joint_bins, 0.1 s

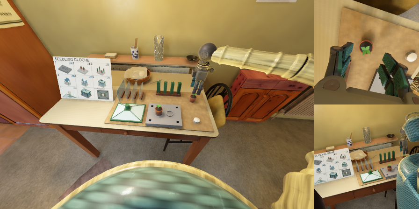R joints 110 47 75 107 103 87 -32, 719 -197 888, 0 0 -100, -100 2 0, 70. Torso joints 469. Camera 131 7 1319, 69 7 -72, 9 -100 0

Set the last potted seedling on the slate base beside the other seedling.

127 129 127 128 127 127 128 159 128
